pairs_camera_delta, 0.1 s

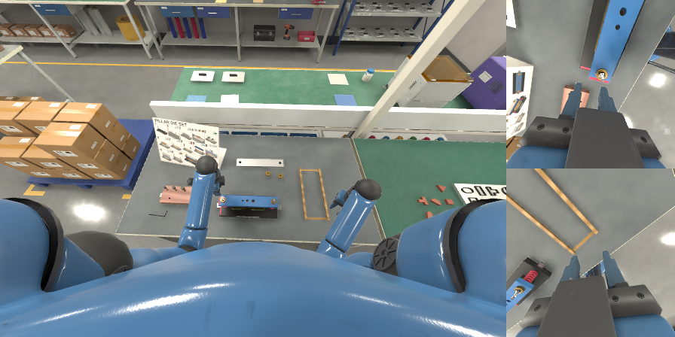R 383 182 759, 0 50 87, 82 50 -28, 45. L -168 102 805, 0 50 86, 4 86 -50, 34. Base. Head 0 60. Camera 928, 0 -50 -87

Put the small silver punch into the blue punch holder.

R: position x=+0 y=+0 z=+0 | L: position x=-58 y=-12 z=+5 rotation rx=+0.0 ry=-1.3 rz=-1.6 | base forward=+0 left=+0 turn_left=+0.0
